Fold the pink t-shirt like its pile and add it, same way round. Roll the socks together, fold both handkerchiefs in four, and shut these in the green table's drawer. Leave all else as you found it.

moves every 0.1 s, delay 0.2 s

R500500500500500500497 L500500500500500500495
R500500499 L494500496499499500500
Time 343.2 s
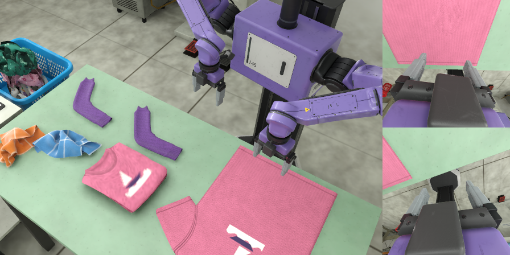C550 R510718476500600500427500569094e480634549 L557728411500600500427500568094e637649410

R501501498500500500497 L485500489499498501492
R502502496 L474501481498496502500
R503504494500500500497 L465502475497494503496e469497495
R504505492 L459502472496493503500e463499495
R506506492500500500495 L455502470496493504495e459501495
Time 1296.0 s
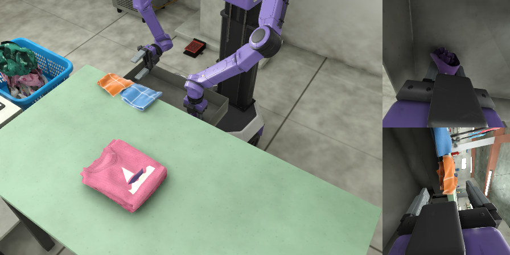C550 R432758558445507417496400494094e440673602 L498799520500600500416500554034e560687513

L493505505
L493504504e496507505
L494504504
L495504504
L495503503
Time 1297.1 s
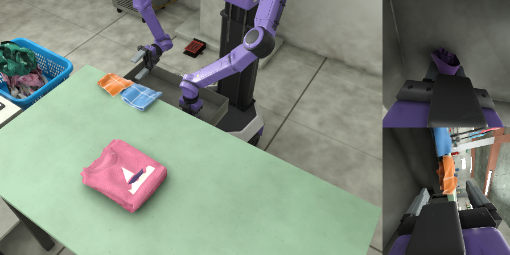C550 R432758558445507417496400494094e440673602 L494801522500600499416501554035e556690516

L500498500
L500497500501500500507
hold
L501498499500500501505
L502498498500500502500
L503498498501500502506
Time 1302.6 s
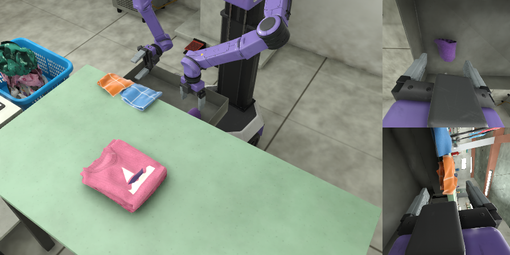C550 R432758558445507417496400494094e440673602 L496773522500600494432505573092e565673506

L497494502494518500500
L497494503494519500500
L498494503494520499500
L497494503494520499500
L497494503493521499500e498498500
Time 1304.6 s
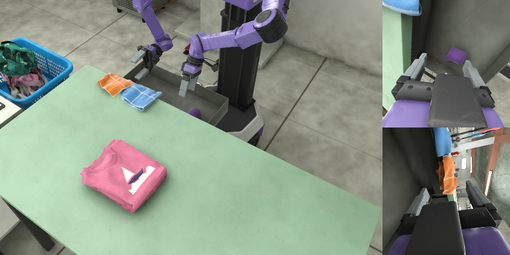C550 R432758558445507417496400494094e440673602 L489762527473589464542544579092e561665506

L495496504493512502500
L495496504493511502500e501503500
L496496503493510502500e500501500
L497498502e501503500
L498499501498503501500e499499500
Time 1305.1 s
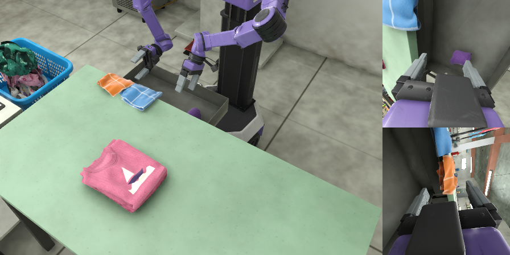C550 R432758558445507417496400494094e440673602 L487760528463584461554554565092e560665506

hold
hold
hold
L499499501498502501500
L497498502496504502500
L495498504494505503500
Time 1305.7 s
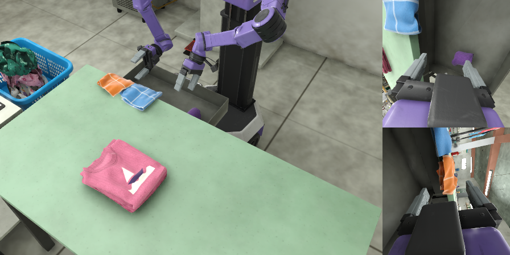C550 R432758558445507417496400494094e440673602 L487759529462583460555555562092e560665506

L495499504494505504500
L495499503494504504500
R500500499 L495500503494503505500
L494499503494503505500
L493500503494502505500
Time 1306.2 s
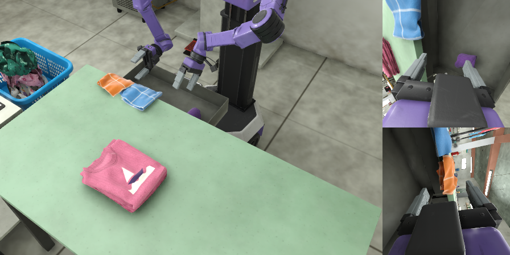C550 R432758558445507417496400494094e440673602 L484759530454577456556563553092e558667507

R500500499500501500500 L493499502493502505500
L492500502493502506500
R500500498 L491499502493502507500
L491499502493502507500
R500500498 L491499502493501507500
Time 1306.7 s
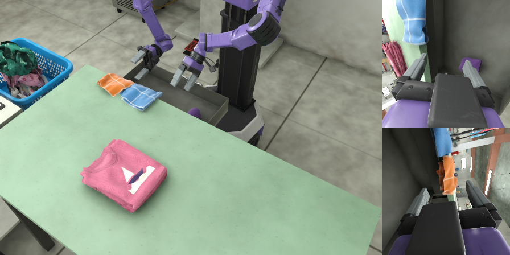C550 R432758558444507417496400494094e440673602 L481759531447568450552573544092e555671508

R500500498 L491499502493501507500
R499500498 L490500502493501507500
R499500498 L490500502493501507500
R500500498500501500500 L490500501493500507500e488509508
R500500497 L490499501493500508500e485507509
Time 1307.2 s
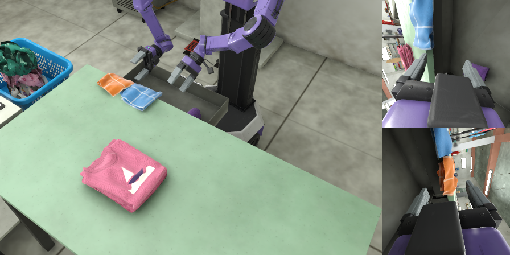C550 R431758557444507417496400494094e440673602 L477758532439557445544582535092e552676511

R500500497 L489499501493500508500e484505509
R499500497 L489500502493500508500e486507509
L490500501493500507500e487508510
R500500498 L490500501493500507500e486508511
R500500498500501500500 L490499501493500507500e487508511
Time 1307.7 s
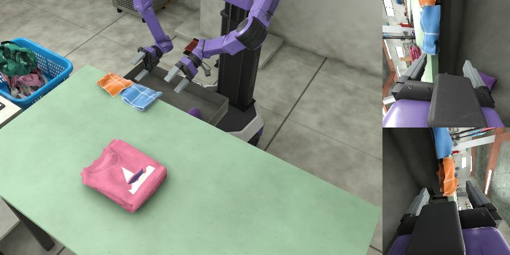C550 R431758556443507418496400494094e441673601 L472758533433542439534591526092e546680515

R500500497 L490499501493500507500e488509511
R499500497 L490499501494499507500e489509511
R500500497 L490500501494499507500e489509512
R500500498 L491500501495499507500e489508512
R500500498 L491500500495499507500e490508512
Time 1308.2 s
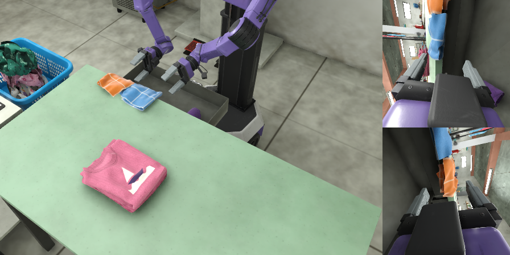C550 R431758554443507418496400494094e442673601 L467758533429528435523596516092e540684520

R500500498500501500500 L492500501495499507500e490508512
R500500498 L493500501495499506500e491508512
R500500498 L493500501496499506500e491507511
R499500498 L493500500497499506500e492506511
L494500500497498505500e492506511
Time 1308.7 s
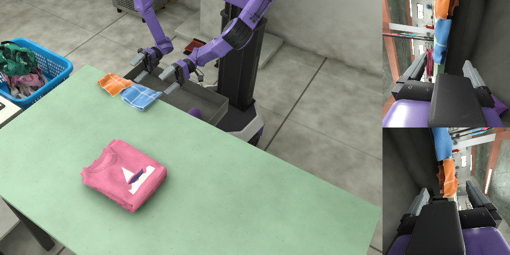C550 R431758554442507419496400494094e442673601 L463758533428515433513599509092e536687526

R500499498 L495499500497498505500e493505510
hold
hold
R500500500 L500500500
hold
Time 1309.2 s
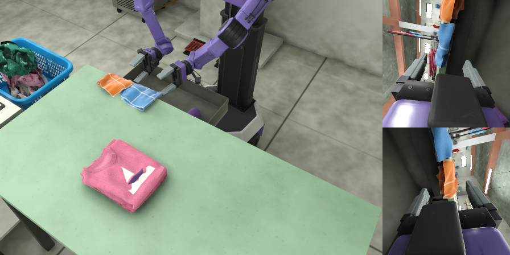C550 R431758553442507419496400494094e442673600 L461758533428507431505600505092e533689529

hold
R496500495 L496500496e494495503
R493500490 L491500491e487490506
R489500484 L486500486e483486508
R488500482 L485500483e482485509
R486500480 L484500482e483486510
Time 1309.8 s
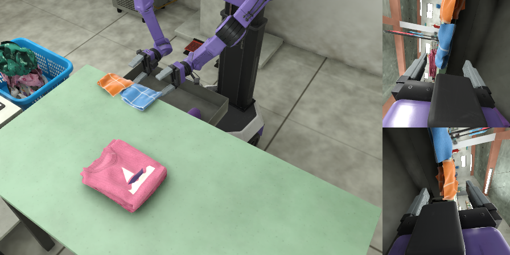C550 R429758550442507419496400495094e443672600 L459758531428507431505600505092e530686531

R486499480 L483499481e483486511
R485500479 L482499481e487490510
R486500479 L482500481
R486500480 L483500481
R487500482 L484500483
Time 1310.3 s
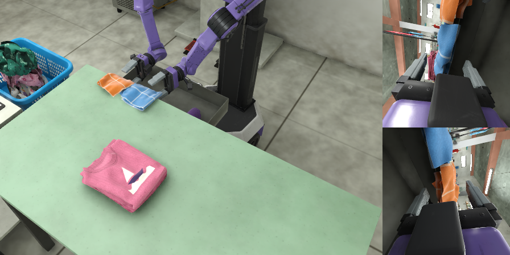C550 R422758540442507419496400495094e446672597 L451758522428507430505600504092e523681535

R489499484 L486499485
R491500486 L488500488
R493500490 L492500491
R495500493 L495500494
R498499497 L498499496
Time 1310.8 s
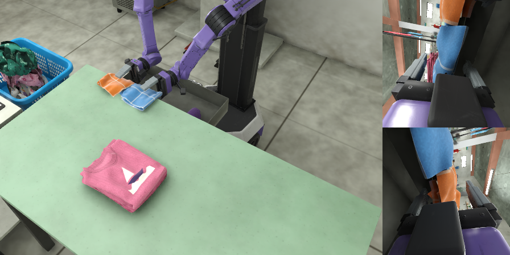C550 R417758533442507419496400495094e448672596 L444758516428507430505600505092e522681538

R499498499500500500496 L499498498
R500496500 L500497500
R500496500 L500497500500500500495
R500496500500500500497 L500496500
R500496500500500500495 L500496500
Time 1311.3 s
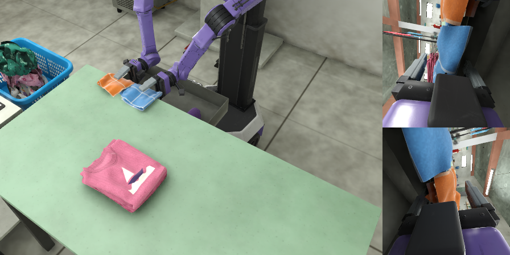C550 R416757532442507419496400494090e448671596 L444757515428507431505600505087e522680537

R501496501 L501496501
R501497502500500500497 L501497502500500500495
R502498503 L502497503
R503498505 L503498505
R504498506 L504498506
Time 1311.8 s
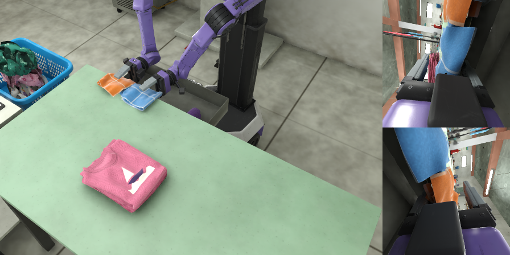C550 R417756533442507419496400494082e448670596 L444756515428507431505600505082e521679537

R504498507500500500496 L505498507500500500496
R504498507 L505498508
R505498507500500500497 L504498507500500500497
R505498506 L504498507
R504499506 L503499505
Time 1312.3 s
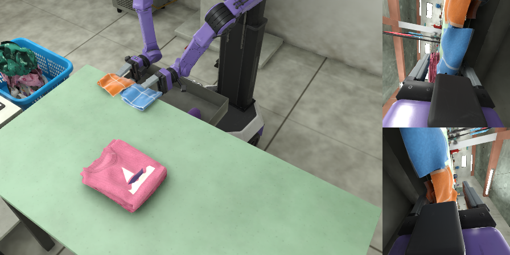C550 R419755536442507419495400494075e447668596 L446755518428507431505600505075e522678536

L502499503
hold
hold
hold
R500499500500500500494 L500499501500500500494
R501498500 L501499501500500500488
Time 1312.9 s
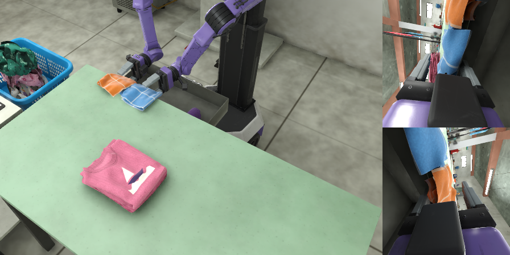C550 R420755537442507419495400494075e447668596 L447754520428507431505600505075e522678536

R501497500500500500494 L501498501
R501496501 L501496501499500500493
R501493501499500501494 L501494501
R501491502 L501490502499500501493
R501488502498500501494 L501488502
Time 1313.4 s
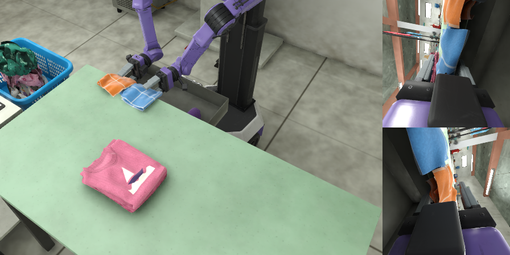C550 R420755537442509419494400493060e447667596 L447755520428509431506600506058e522677535

R502487502 L501484502497500502491
R502484502497500502494 L502483503
R502482503 L502480503495500502489
L502479503
R505494505499500501500 L505492505498500501504
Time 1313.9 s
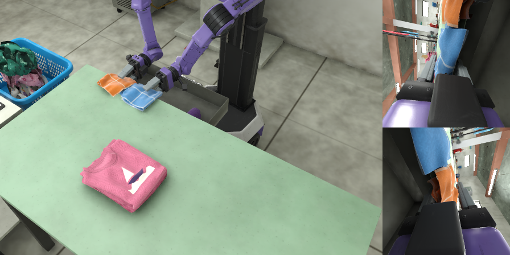C550 R420756537442511419493401491055e447666596 L447757520429513431508599511043e522676535

R505494505499500501494
hold
R505492505498500502494
hold
R505490505498500502494
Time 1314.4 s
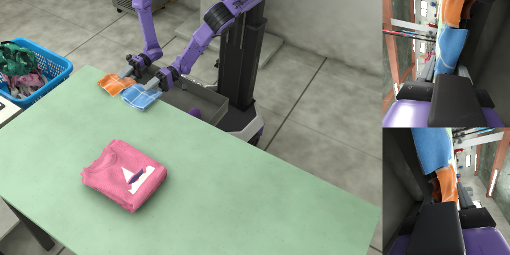C550 R420757537442513419493401489048e447666595 L447756519429513431507599511049e522676535

hold
R505489505498500502494
hold
R505488505497500502500 L506495506499500501495
R505487505 L506494506498500501500
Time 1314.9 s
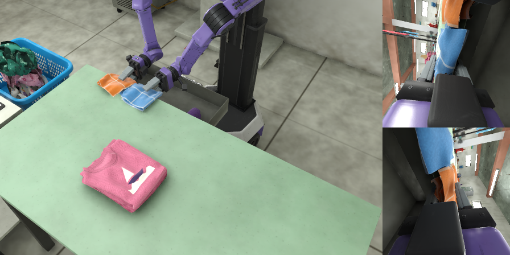C550 R420758537442513420493401489043e447667595 L447756519429512431507599510049e522676535

R505487506496500502509 L506493506497500501504
R505487506495500503500 L506493507496500501500
R505489508495500503509 L508495507496500501505
R505491508496500503500 L508495508496499501500
R505494507497500502505 L507498507496499501505
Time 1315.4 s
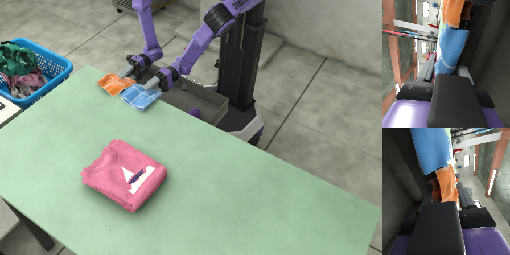C550 R420755537442509419495400492059e447667596 L447755520428510431506600508059e522677535

R505493507497500502500 L507498507497499501500
R504497505 L505500505
R500500502499500500500 L502502502499500500500
L501502501
R501499502 L502500503
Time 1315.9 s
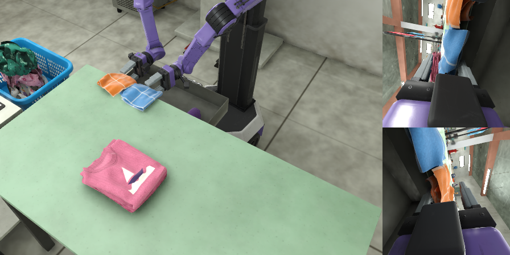C550 R422753540441505419497400496064e446668597 L449754522428505430504600503064e522678536

R503498502500500500503 L503498504500500500503
R502497503 L503498504
R501498502 L502499502
L501499502
R501499501500500500497 L501498501500500500497
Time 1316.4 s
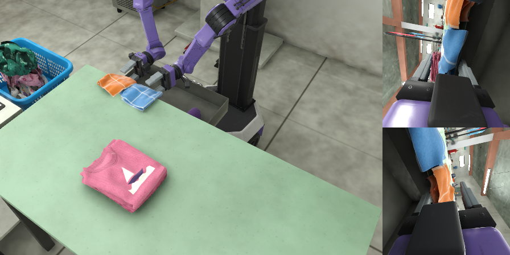C550 R422753541442505419497400496067e446668597 L450754523428505430504600503067e522679536

R501498501
R501497501500500500496 L501497501500500500496
R500497501 L501497501
R500497501500500500496 L500497501500500500496
R500497501 L500497500
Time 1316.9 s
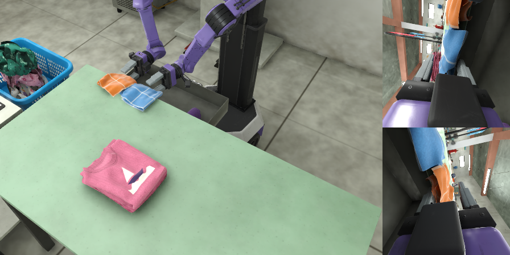C550 R422753541442505419497400496060e445667597 L450753524428505430504600503060e522678535

R501496500500500500496 L500496500500500500496
R501496500 L501495500
R500495500500500500496 L501495500500500500495
R500496500 L500496501
R500496500499500500495 L500496501500500500496
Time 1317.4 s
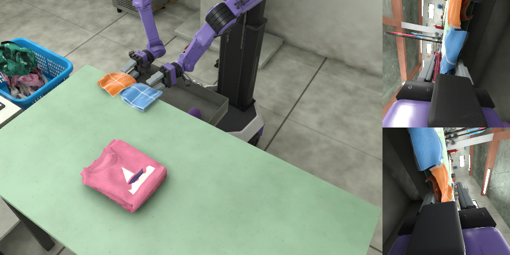C550 R422751541442505419497400496048e445666597 L450752524428505430504600503047e522676534

R500496500 L500496501
R500496501500500500496 L500496500500500500496
R500496500 L500497500
L500497500
R501498500
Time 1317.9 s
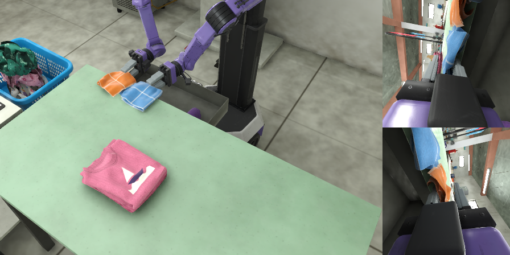C550 R422750541442505419497400496039e445664597 L450750524428505430504600503039e522675534

hold
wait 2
R499500500
R499500499 L499500499
R499500499 L499500498
R499501498 L498500498
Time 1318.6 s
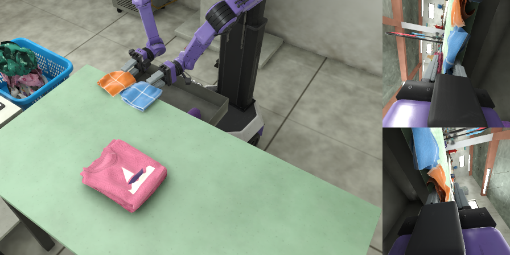C550 R422749541442505419497400496039e445664597 L450750524428505430504600503039e522675534

R499501498 L498500498
R498501498 L498500497
R498501498 L498500497
R498501498 L498500497
R499501498 L498500497
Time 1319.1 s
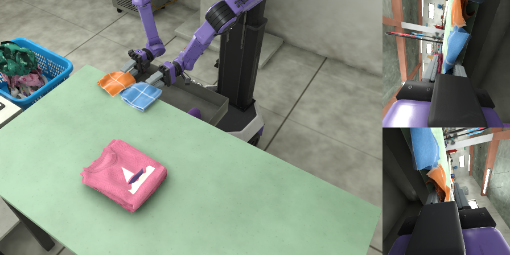C550 R422750541442505419497400496039e445664597 L450750523428505430504600503039e522675534

R499501498 L498500497
R499500498
R499500499 L499500499
R499500499
hold
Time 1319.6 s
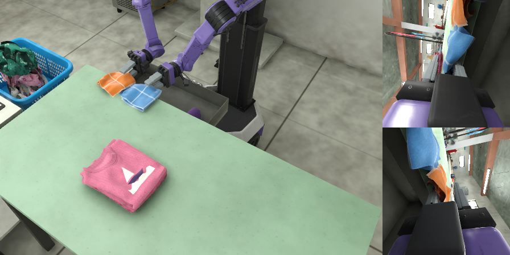C550 R421750540442505419497400496039e445665596 L449750522428505430504600503039e522675534

hold
hold
R500501500500500500495 L500501500500500500495
R500502500 L500502500
R500503500500500500494 L500503500500500500494
R500503500500500500494 L500503500
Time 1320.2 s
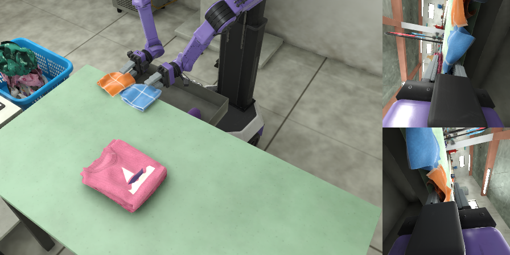C550 R421750539442505419497400496034e445665596 L448750522428505430504600503034e522675534

R500503500 L500504499500500500495
R500504501500500500494 L500504500
R500504501 L500504500500500500494
R500504500500500500494 L500504501
R500504500 L500504500500500500494
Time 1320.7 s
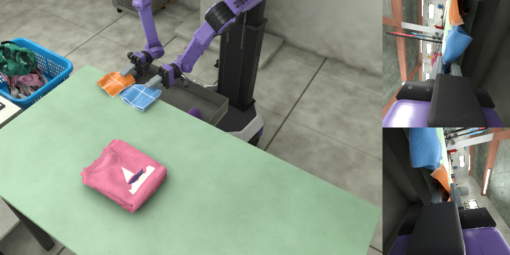C550 R421752540442505419497400496022e446667597 L448752522428505430504600503017e522676535

R500504500500500500495 L500504500
R500503500 L500503500500500500497
R500502500500500500497 L500502500
hold
R501501500
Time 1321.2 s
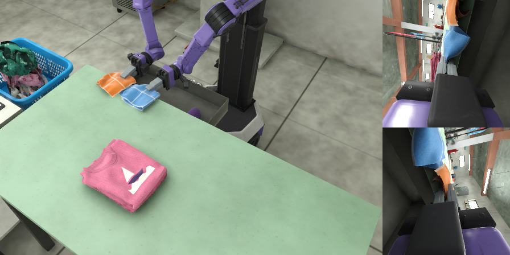C550 R421754540442505419497400496007e446668597 L448754522428505430504600503006e522678536

hold
R500501500500500500497 L500500500500500500497
hold
L500501500
L500501500500500500504
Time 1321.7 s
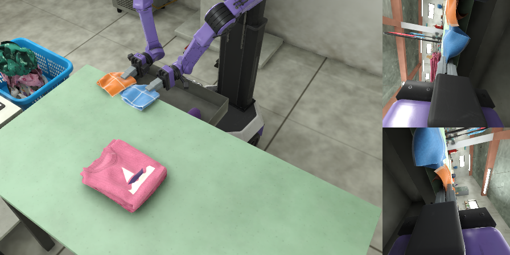C550 R421754540442505419497400496007e446669597 L448754522428505430504600503006e522678536

hold
hold
hold
hold
hold
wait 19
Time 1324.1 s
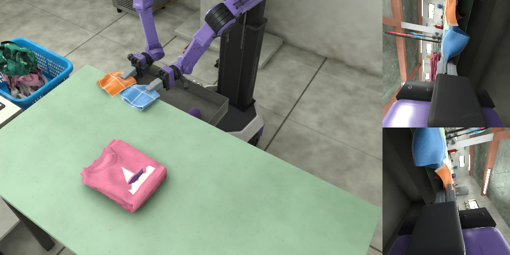C550 R421754540442505419497400496007e446669597 L448754522428505430504600503006e522678536

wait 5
R501499501 L501499501
R502498502 L502498503
R503497504 L503497504
R503497505 L503496505
R503496506 L503496506
R503496506 L503495506
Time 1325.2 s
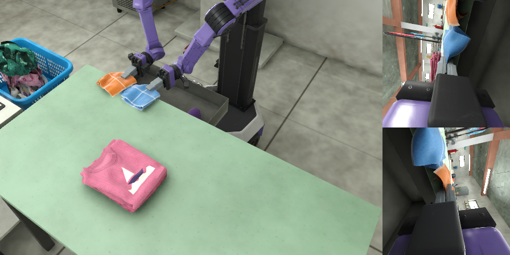C550 R422753540442505419497400496007e446668597 L449754523428505430504600503006e522677536

R504495506 L504496507
R505495507 L504495507
R505495507 L505495507
R505495507 L505495507
R504495506 L504495506e504502495
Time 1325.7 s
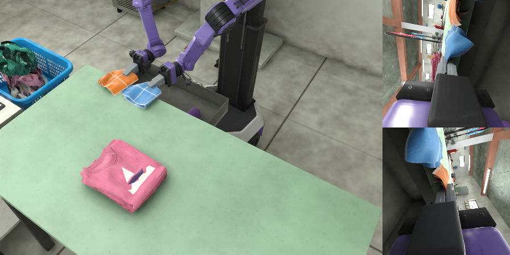C550 R423751543441505419497400496007e444666597 L451752526428506430505600503006e522676535

R504495506 L504495506e503501496
R504496506 L504496506
R503497506 L503496506
R503497505 L503497505
R502497504 L502497504
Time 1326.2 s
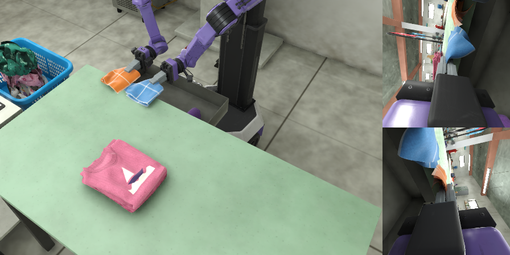C550 R425749546442505419497400496007e443664598 L453750529428506430505600503006e523676533

hold
hold
hold
hold
hold
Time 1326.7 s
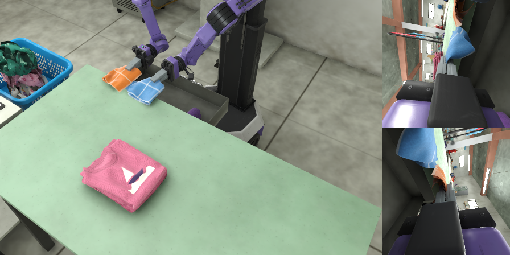C550 R426749547442505419497400496007e443664598 L453749530428505430504600503006e523676533

hold
hold
hold
hold
hold
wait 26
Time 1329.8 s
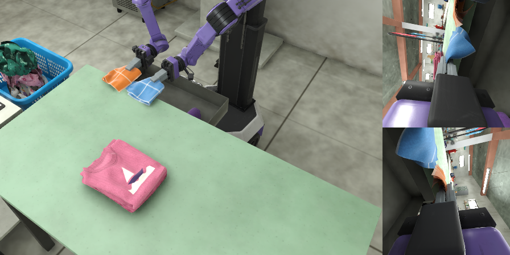C550 R426749547442505419497400496007e443664598 L453749530428505430504600503006e523676533

hold
hold
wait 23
R502500503 L502500502
R504500505 L504500505
R506500508501500500500 L506500508501500499500
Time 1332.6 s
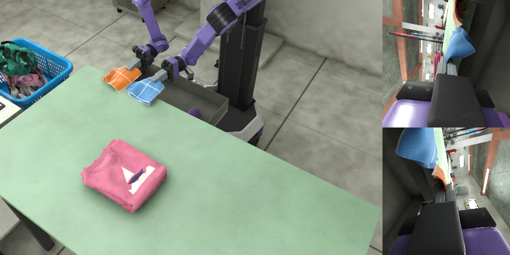C550 R426749548442505419497400496007e442664598 L453749530428505430504600503006e523676533

R507500509501500499500 L507500509
R508500510502500499500 L508500510502500499500
R508501510502500499500 L508500511502500499500
R508500511502500499500 L508500512502500498500
R508500511502500498500 L508500511502500498500
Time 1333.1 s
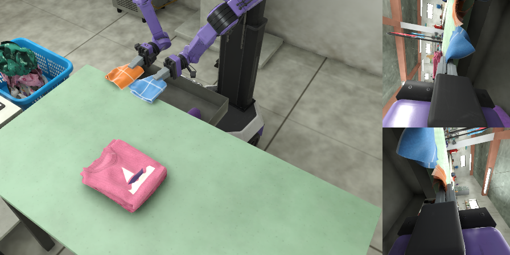C550 R429749552442507419496400494007e441663599 L457749534428508431506600505006e524676532

R508501511503500498500 L509501511502500498500
R509501510503500498500 L509501510502500498500
R508501510503500498500 L508501510502500498500
R507501509503500498500 L507501508503500498500
R506501507503500498500 L506501507503500497500
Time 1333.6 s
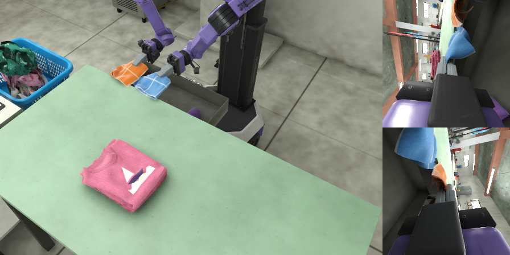C550 R433749556442513420493401490007e441662599 L461749539429512431509599508006e524676531

R505501505503500498500 L505501505503499497500
R505502504503500498500 L504502504503500497500
R504503503503500498500 L504503503503500497500
R504504502504500497500 L503503503503500497500
R503504502504500497500 L503504502504500496500
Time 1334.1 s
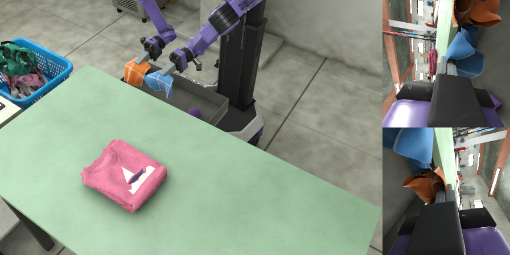C550 R435750559442518420489402485007e441660599 L463750541430519432514598513006e525675530

R503505502505500497500 L503505502504500496500
R503505502505500497500 L503506502504500496500
R503506501505500496500 L503507502504500496500
R503507501505500496500 L503507501504500495500
R502508501505500496500 L503507501505500495500
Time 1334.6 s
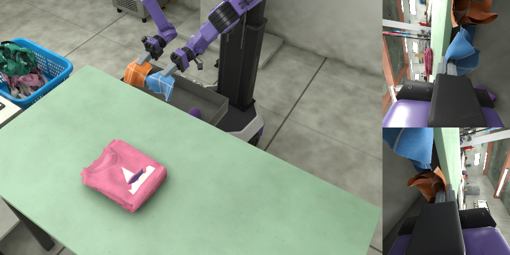C550 R437752560444527422485404478007e443658598 L464752542431527433519596519006e524673530

R502508501505500496500 L502507501504500495500
R501508500505500497500 L501508501504500496500e501499498
R501507500505500497500 L501508500504500496500
R500508499504500497500 L500508499504500497500
R499508498504500497500 L499508498504500497500
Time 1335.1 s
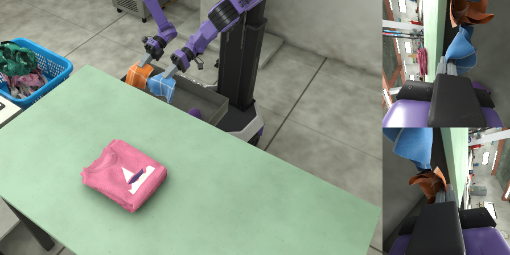C550 R437756560445535424479407471007e445656596 L465756542433536435526593525006e524671529

R498509496504500497500 L497509496503500497500
R496509494504500497500 L496510494503500496500
R495510492504500497500 L495510492503500496500
R495510491504500498500 L495510491503500496500
R494510490504500498500 L495510490503500497500
